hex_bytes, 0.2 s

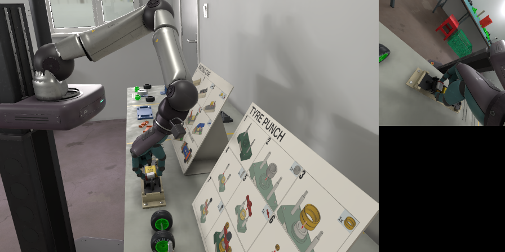R -117 423 762, 8 98 18, -99 10 -14, 17, tips 14 25 124, 15 68 125, 6 45 62, -10 43 56, -22 42 51. Base. Camera 482, -1 35 93, 100 3 0

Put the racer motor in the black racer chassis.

80D7FF8157FB7CB7FFFC5800800800800800800800800800800800800800800800800800800
